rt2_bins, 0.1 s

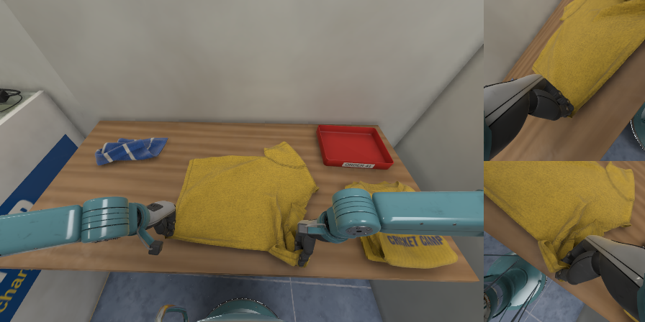R 266 -149 39, -58 19 -80, 81 2 -58, 0, tips 14 39 125, 22 49 125, 4 46 125. L 330 202 46, -21 5 -98, -94 25 21, 0, tips 14 -47 123, 22 -48 125, 4 -46 124. Base. Head 0 50. Camera 137 0 581, 64 0 -77, 0 -100 0

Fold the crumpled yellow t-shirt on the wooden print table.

0 127 123 127 126 128 131 255 128 128 128 128 128 128 128 128 128 128 126 128 128 128 128 255 128 128 128 128 128 128 128 128 128 128 128 128 128 128
